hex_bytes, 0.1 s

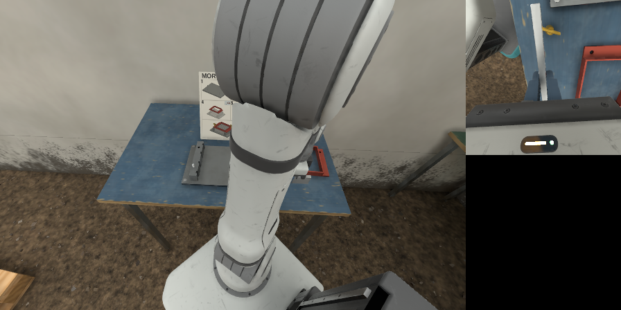R 188 548 364, 1 100 -1, 5 1 100, 10. Base. Head -40 50. Camera 670, 0 76 65, 100 0 0

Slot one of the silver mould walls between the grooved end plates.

93E8457DF800800800FFF800800800800800
